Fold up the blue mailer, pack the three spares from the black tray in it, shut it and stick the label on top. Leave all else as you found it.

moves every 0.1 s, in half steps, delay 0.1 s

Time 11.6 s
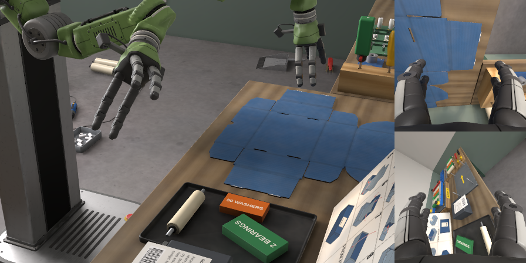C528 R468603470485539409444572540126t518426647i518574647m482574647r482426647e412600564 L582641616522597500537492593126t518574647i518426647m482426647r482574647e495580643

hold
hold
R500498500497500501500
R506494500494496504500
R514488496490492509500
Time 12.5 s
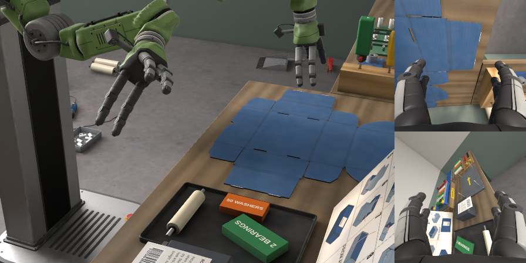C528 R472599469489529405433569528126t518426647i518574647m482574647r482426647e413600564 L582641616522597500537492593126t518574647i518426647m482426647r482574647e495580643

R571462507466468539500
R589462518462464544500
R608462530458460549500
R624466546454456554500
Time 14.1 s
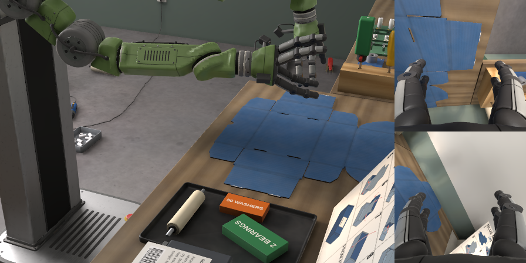C528 R569614548600503491500407464126t518426647i518574647m482574647r482426647e431605567 L582641617522597500537492593126t518574647i518426647m482426647r482574647e495580643

R517562563440448547500
R503556541445450545500
R493550521445454543500
R483546507447456543500
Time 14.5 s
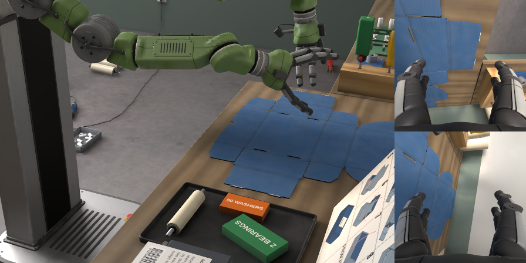C528 R574629563591538517536408513126t518426647i518574647m482574647r482426647e440601565 L582641617522597500537492593126t518574647i518426647m482426647r482574647e495580643

R474540495450460542500
R468534483452462541500
R463528473455464540500
R461518466460466537500
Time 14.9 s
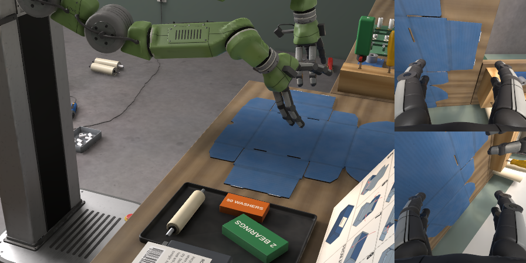C528 R569639563569569521549433556126t518426647i518574647m482574647r482426647e449594563 L582641617522597500537492593126t518574647i518426647m482426647r482574647e494580643

R460510463463470534500
R460504461468474533500
R461500459471478530500
R465494461474480527500
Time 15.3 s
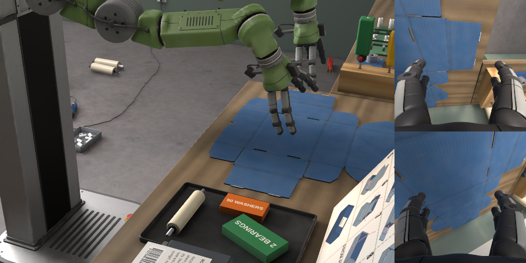C528 R560642555546588513546464581126t518426647i518574647m482574647r482426647e455587562 L582641617522597500537492593126t518574647i518426647m482426647r482574647e494580643

R469492466478484522500
R475490473483488520500
R480492478487490514500
R484494484490492509500
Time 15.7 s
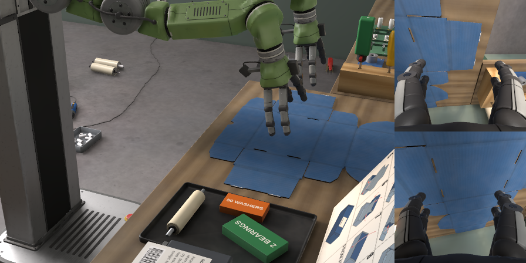C528 R554642547530595502540485591126t518426647i518574647m482574647r482426647e458582561 L582641617522597500537492593126t518574647i518426647m482426647r482574647e494580643

R489496490494496506500
hold
hold
hold
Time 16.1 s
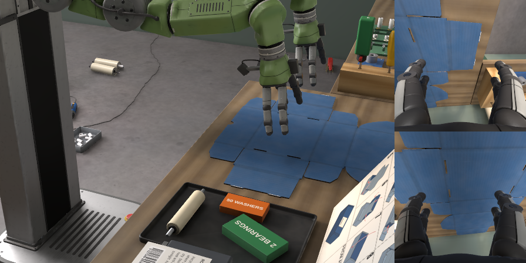C528 R552641545525597499537492593126t518426647i518574647m482574647r482426647e460581560 L582641617522597500537492593126t518574647i518426647m482426647r482574647e494580643

hold
R497498501
hold
R497496501
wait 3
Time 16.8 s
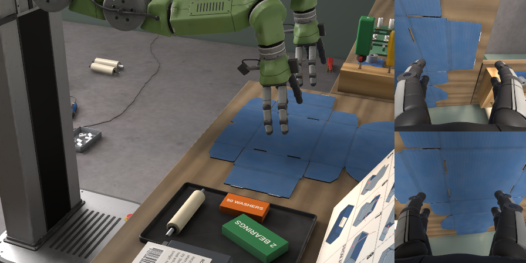C528 R552641545525597499537492593126t518426647i518574647m482574647r482426647e460581561 L582641617522597500537492593126t518574647i518426647m482426647r482574647e494580643

R496528501502500501500 L497528501502500501500
R495556502503500503500 L497556503501500503500
R495572502 L495572502502500505500
R497566501501500503500 L497566501
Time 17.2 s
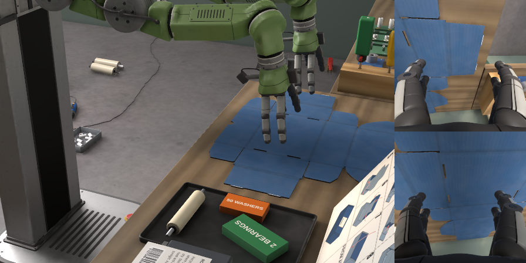C528 R552648545524597500537491592126t518426647i518574647m482574647r482426647e460582560 L582649617521598501537492593126t518574647i518426647m482426647r482574647e495581643

R496556501 L497554501
R498540499 L497540501500500500500
R496530501 L496530501
R496528501 L494528500
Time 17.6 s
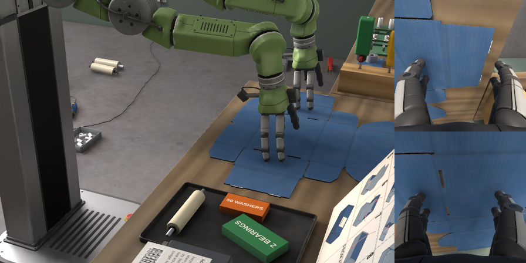C528 R552659545523597500537491592126t519425646i518574647m482574647r482426647e462583560 L582659617519598501537492593126t518574647i518425646m482426647r482574647e498582642

R494528500 L494530500
R492526499504500501500 L489528501i500502501
R470524507507500504500t501504502 L468526508508500503500
R446524517511500506500t502505502 L441526518511500506500i500504502
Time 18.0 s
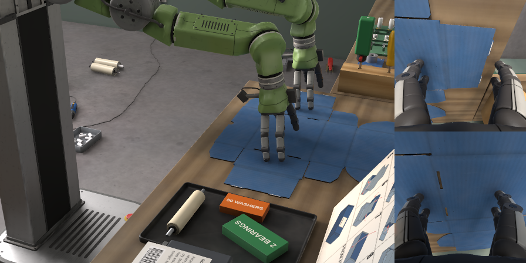C528 R552660546522598497537494593126t517423645i518574647m482574647r482426647e464582560 L582660618519598498537495593126t518574647i518423645m482426647r482574647e499581642

R425522527510500508500t503506503 L423522529513502506500i500507503
R421520532512500508500t504509504 L419520534513502506500i500511505
R425518534513502506500t504511505 L423518535513502505500i500514506
R428518532513502506500t504513505 L425518534513502506500i500516507
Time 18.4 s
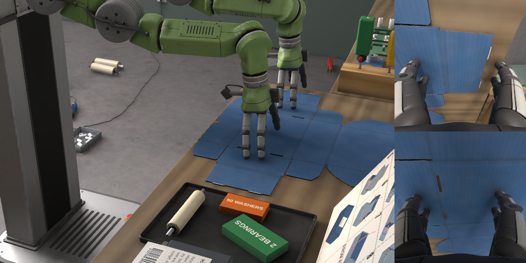C528 R539661550516599499537495593126t516419644i518574647m482574647r482426647e455589563 L569661622514599499537495593126t518574647i518417643m482426647r482574647e489589646

R428520532514502509500t504514505 L425518534513502506500i500518507
R428520531514502509500t504515505 L427520534513502506500i500519507
R428520532514502509500t504516505 L425520534512502508500i500520507
R425522534512502508500t504516505 L423520535514502509500i500520507
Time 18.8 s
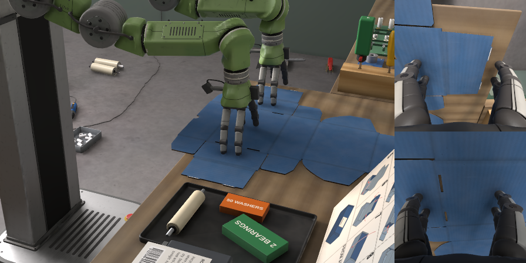C528 R526661556510600502537495593126t518422645i518574647m482574647r482426647e445593566 L556661628509600501536496593126t518574647i518420644m482426646r482574647e478594650

R420522536514502509500t504516505 L416522537514502509500i500521507
R418522537515502507500t503516505 L415522539515504507500i500520507
R440520526t503516505 L438522527i500520507
Rt502516505 L467522516514504503500i500521507
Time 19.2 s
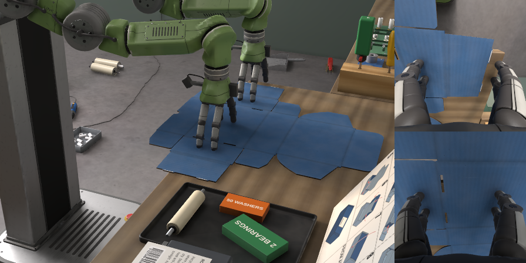C528 R511661562504600503537495593126t520425646i518574647m482574647r482426646e434596568 L541661634504600502536496593126t518574647i518423645m482425646r482574647e466597654

hold
R492522504t501515505 Li500521507m500501501
R492522506511502499500 L490518505t500497500i500515504m500504501r500497500
R492522504506502500500 L487500506510504501500t500492500i500514502m500509501r500492500
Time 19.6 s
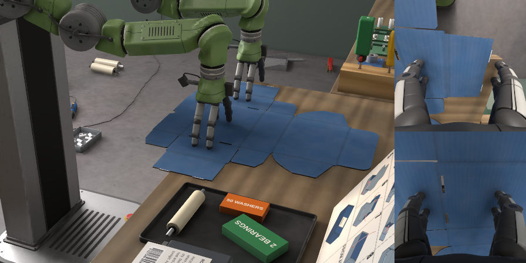C528 R510661563503600504537496593126t520426646i518574647m482574647r482426646e432596569 L540661634503600502536497593126t518574647i518424646m482425646r482574647e464597655

R494522504504504501500t500515505 L483480507509504503500t500488500i500515501m500512500r500488500
R497522503502504501500 L480470508502504505500t500490500i500513500m500512500r500489500
R497520503502504501500 L475468506493504508500t500492499i500510499m500510499r500489499
R497518501500502500500t499514504 L470476507490502511500t500495500i500510500m500511500r500489500
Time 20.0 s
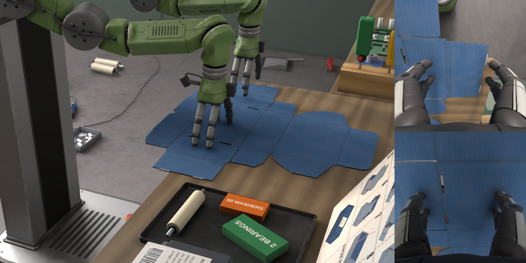C528 R511662563500600499538500592126t520427647i518574646m482574646r482426647e434596569 L537657635500600503538498593105t518561647i518440647m482438647r482561647e463596655

R497518501500502500500 L473482506487502513500t500496500i500512500m500512500r500489500
R499518504500504500500 L475486506487500513500t500495500i500512500m500512500r500488500
R499518504t499511503m500498501 L475490506487500514500t500493500i500511500m500512500r500488500
Ri500497501m500497501 L475494506487500514500t500491500i500511500m500512500r500489500
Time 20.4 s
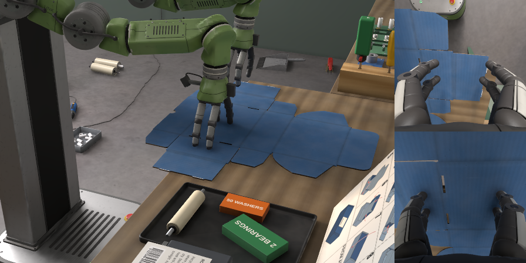C528 R511662563500600498539502592126t519429648i518576646m482576646r482426647e434596570 L530653636492599493538509592085t518555647i518453647m482452647r482547647e461594658

Rt499510503 L475496504485502514500t500491500i500505500m500505500r500495500
Rt498509502i500496502m500496502 L475498504485500514500t500491500i500505500m500505500r500496500
L476500502487500514500t500491500
Rt498508502i500496502m500496502 L476502502487500514500t500499500i500507499m500507499r500493499
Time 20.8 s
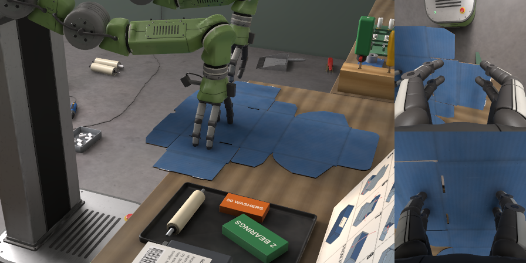C528 R511662563500600499539501592126t519428647i518576646m482576646r482426647e434596570 L524652637482597483537523590067t518544647i518461647m482460647r482540647e460592660

Ri500496502m500496502 L476504502487500514500t500485498i500526494m500527494r500473494e499500508
Ri500495502m500495502 L476506502485500514500t500497500i500499500m500500501r500500501e499504508
Rt499508502 L477508500485500514500m500494501r500506501
Rt499507503 L478508501487500513500
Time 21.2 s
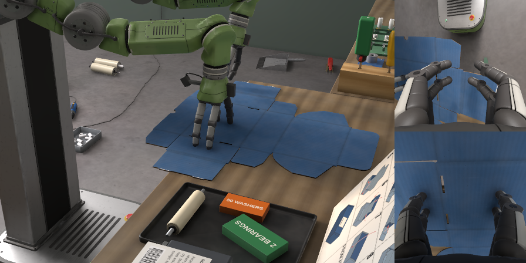C528 R511662563500600499539501592126t519428647i518575646m482575646r482426646e434596569 L519653637473592473534536587046t518535646i518473645m482473646r482527646e460592661

L478508501487500513500
Rt499507503 L476508502487500514500i500498500
Rr500501501 L477510500487500514500
Rt499507502 L482526490488500511500r500501500
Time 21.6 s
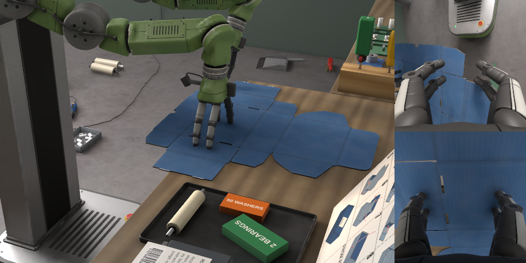C528 R511661563500600499539501592126t519427647i518574647m482574647r482425646e434596569 L514654637465586464530547583059t518538647i518462647m482463646r482537646e460591663

Rt499506502r500502501 L487546477490500505500
Ri500496502 L485550463492500504500
L483540456
Rt499506502m500496502 L483518456501500498500
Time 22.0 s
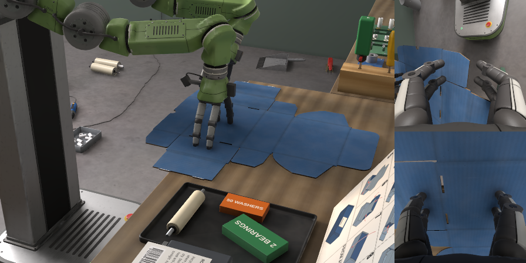C528 R511661563500600499539501592126t518427647i518574647m482574647r482425647e434596569 L510662632461582458528554580059t518538647i518462647m482463646r482537646e460595663

Rt499505501r500502500 L485498463506500496500
L491468476511500498500
Rm500496501 L495444484515502501500
Rr500503501 L494436479515504505500t500498500
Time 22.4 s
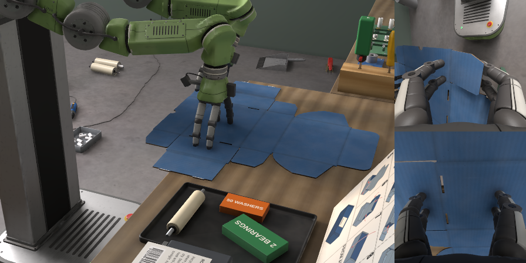C528 R511661563500600500539500592126t518427647i518574647m482574647r482425646e434596569 L508660626462585463529549582061t518540647i518462647m482463646r482537646e457595661

Rt499505502i500496501m500496501 L491438470516506508500
L485446457518504504500t500498500
L478456446516502495500
Rt499504501 L470474439510500482500t500497499
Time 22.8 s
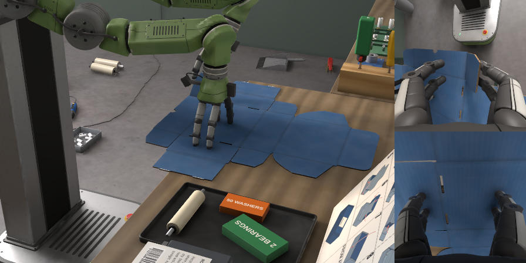C528 R511662563500600500539500592126t518427647i518574647m482574647r482425646e434596569 L505648619459588475531539587060t518539647i518462647m482463646r482537646e458587658

L466488433505498472500
Rr500503502 L465504435503496467500
Rt499504502 L467518440503496467500t500499500
L473530449501498471500t500500501r500498500
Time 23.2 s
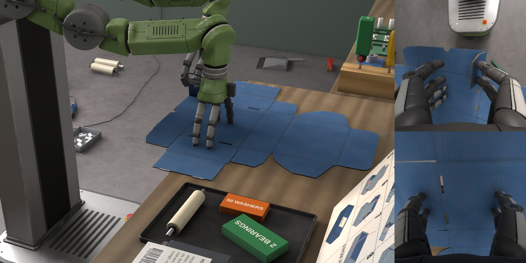C528 R511662563500600500539500592126t518427646i518574646m482574646r482425646e434596569 L499646606478595479536528589058t518536646i518462647m482463646r482539647e448589657

L478536459501498477500t500501500
L486540472503498486500t500501500
Rr500504501 L493540483r500498500
L499534489
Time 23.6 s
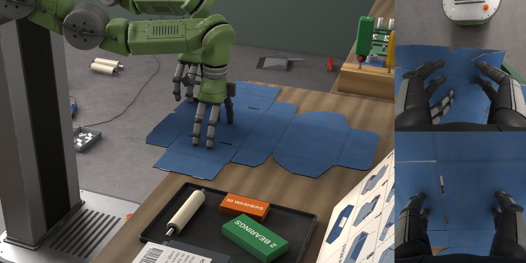C528 R511661563500600499539500592126t518427647i518574646m482574646r482426647e434596569 L495654599493598481538520590059t518537646i518462647m482463646r482538647e441594659

Rt499503501i500496502 L499526496
L501514498
hold
hold
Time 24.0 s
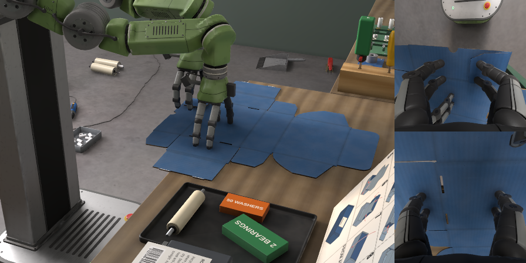C528 R511661563500600499539500592126t518427647i518574647m482574646r482426647e434596569 L495657598493598481538520590059t518537646i518462647m482463646r482537646e441595659

L502502501
Rm500497502e497504501 L505476510e499506502
Rt500502501 L511448523r500500501
L519440538497502503500
L525450551496502505500
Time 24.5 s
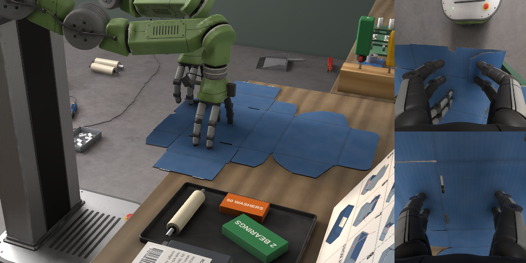C528 R511661563500600500539500592126t518427647i518574647m482574647r482426647e434596569 L496652600493598481538520590059t518537646i518462647m482463646r482537647e441596660

L532470555501502511500
Rm500497501 L541484548507502517500
Rr500503501 L566494524504502518500
Rt500502500 L589498501497500516500
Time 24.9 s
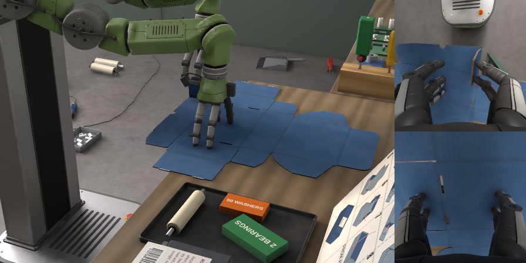C528 R511661563501600499539500592126t518426647i518574647m482574647r482426647e434596569 L502645610486597481538523590059t518537646i518462647m482463646r482537647e444591659

L599502494490500509500
Rt500501500m500497500 L602504499486498504500
L600506504483498501500
L601508509480498497500
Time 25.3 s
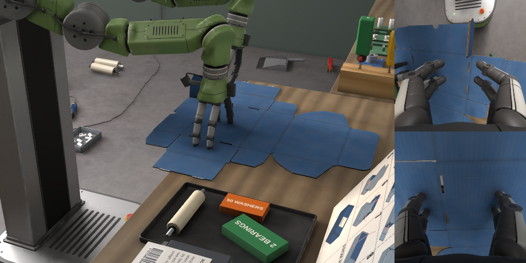C528 R511662563500600500539500592126t519426646i518574647m482574647r482426646e434596569 L520645611477594475536532588059t518537646i518462647m482463646r482537647e463589653

Rr500503502 L600512511478496497500
Ri500497501 L600514511480496495500
Rt499502501 L599518508482496496500
L597522501485496495500
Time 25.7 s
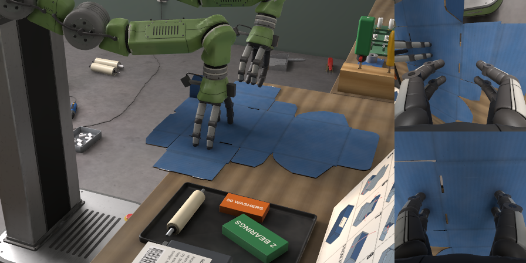C528 R511662563500600500539500592126t519426646i518574647m482573646r482425647e434596569 L541647613478590462534544583059t518537646i518462647m482463646r482537647e480587654

L590532490489498496500
Rt499503502m500498502 L580538481
Rr500504501 L554528485
L522512491499498496500
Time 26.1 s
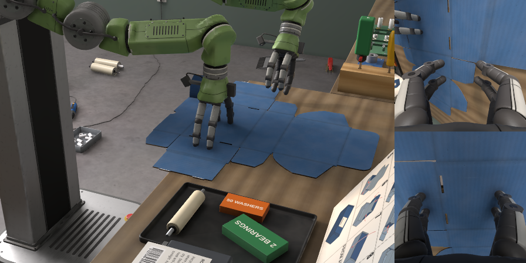C528 R511662563500600500539500592126t518426647i518574647m482574646r482426647e434596569 L560653612479586454534551579059t518537646i518462647m482463646r482537647e499581653

Rt499503501m500498501
L499502497
hold
Rt500503501 L501502498
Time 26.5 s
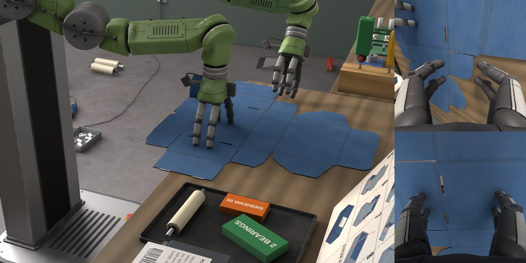C528 R511661563500600499539500592126t518426647i518574646m482574647r482426647e434596569 L562654611480586453534551579059t518537646i518462647m482463646r482537647e501580653

L499510496
L499522489
Rt500502501 L496520480
L491510471
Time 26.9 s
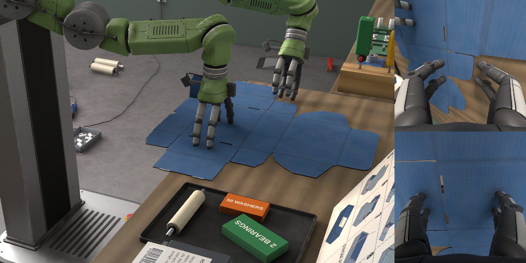C528 R511662563500600499539500592126t518426647i518574646m482574647r482426647e434596569 L563656610481586453534550579059t518537646i518462647m482463646r482537647e502580652

L489502477
Lr500501499
L496498494
Rt500502500 L496490494r500496499
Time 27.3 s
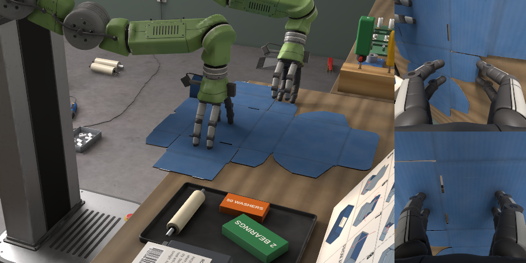C528 R511661563500600499539500592126t518426647i518574647m482574647r482426647e434596569 L562657607481587454534550580059t518538646i518462647m482463646r482541647e501581650

L496480494r500496500
Rt499501500 L496472492r500495500
L493468489i500501500r500497500
L493464485t500495500i500506500m500506500r500493500
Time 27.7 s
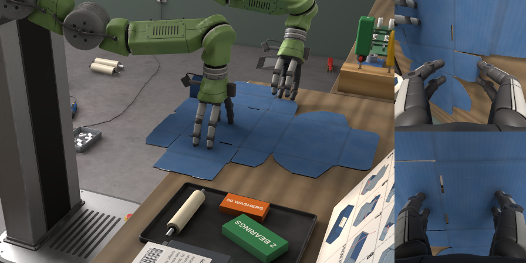C528 R511662563501600500539500592126t519426646i518574647m482574647r482426646e434596569 L561653606481587454534550580060t518539646i518462647m482463646r482542646e500581650

Rm500498500 L491466482t500493499i500510499m500510499r500490499
L492468480t500500501i500499500m500499500r500495500
Rt500502501 L499492502t500503500r500495500
L513518530r500495500
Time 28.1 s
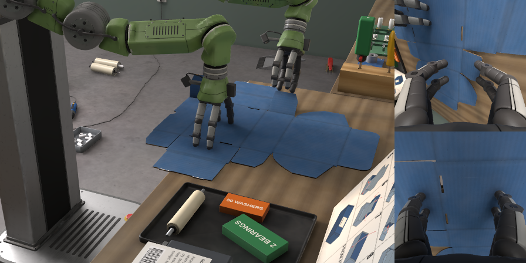C528 R511662563501600500539500592126t518426646i518574647m482574646r482426646e434596569 L560646603481587454534550580049t518534646i518469646m482469646r482541646e498579649

Ri500498502 L516544539r500498500
Rt500502501m500498501 L511558525
Rt499502501 L498550499
R496518501497500501500t499503501i500497501 L493526478r500501500
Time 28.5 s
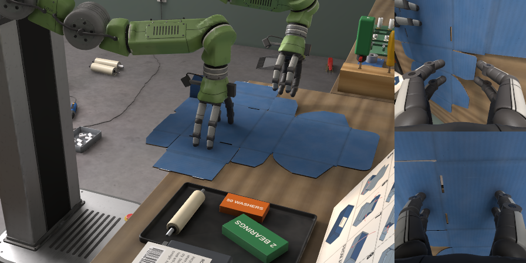C528 R511662563500600500539500592126t519426647i518574647m482574646r482426647e434596569 L562654609480586453534551579059t518538646i518463647m482463646r482537646e501580652

L488504468
Rm500498501 L486490468
L488478475505500498500
Ri500497501 L490468480510500495500
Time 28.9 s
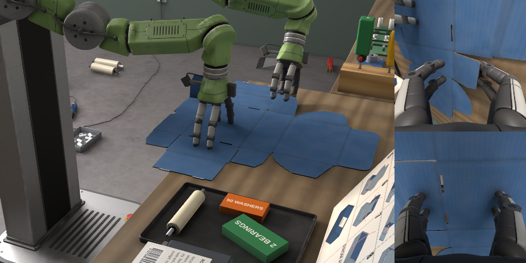C528 R511662563500600500539500592126t519426647i518574647m482574646r482426647e434596569 L560656604481586454534550579059t518538646i518463647m482463646r482538646e500581649

L488460473515500494500
Rt499503502 L484456461515500494500
Rt499504502m500498502 L478462448515500494500
L474472440517500493500t500498501r500499500
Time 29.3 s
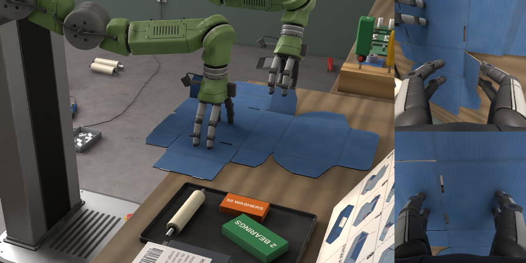C528 R511662563500600500539500592126t518426647i518574647m482574646r482426647e434596569 L558649598484591461536542583060t518539646i518463647m482463646r482538646e495581645

L472488433517500493500
Rt499503501i500497501m500498501 L471504431516500495500
R496518501 L470522433515500494500t500498500
L473536438515500493500
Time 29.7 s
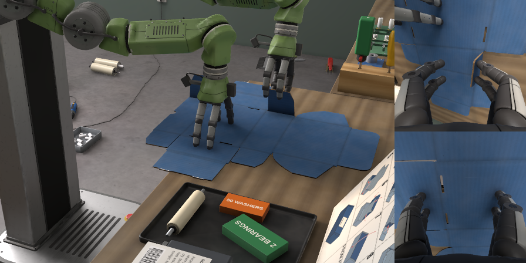C528 R511661563500600499539500592126t518427647i518574647m482574647r482426647e434596569 L552646586489595473537530588059t518538647i518463647m482463646r482538646e491580637

Rt499502501 L480546453513500494500
Rm500498500 L489546471t500498499
L494538487t500499499
L498526495t500501499
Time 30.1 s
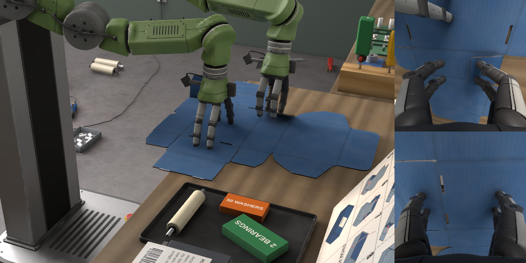C528 R511661563500600499539500592126t518427647i518574646m482574647r482426647e434596570 L548654576492598481538521590058t518537647i518463647m482463646r482538646e490580629

Rt499501500i500496501 L498514499
L500506500t500501500
Rm500497501
L500502500r500500501
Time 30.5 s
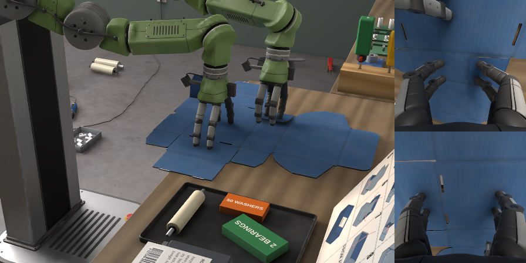C528 R511662563500600499539500592126t518426647i518574646m482574646r482426647e434596569 L548657575492598481538521590059t518537646i518463647m482463646r482537646e490581628

Rt500501500 L504482508
Ri500496502 L508454520
L517442537497500501500e500494525
L522448552e505496529
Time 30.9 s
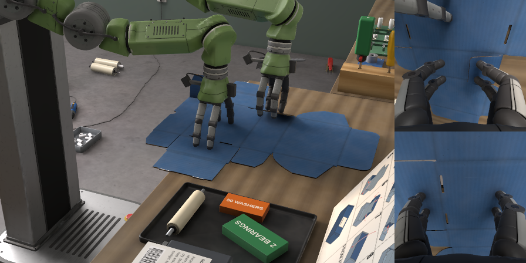C528 R511662563500600499539500592126t519426646i518574646m482574646r482426647e434596569 L549651578493598480538521590059t518538646i518463647m482463646r482538647e489580630

Rr500503501e499510502 L527464564
Ri500496502 L530478567502500501500
Rt499501501 L521492549
hold
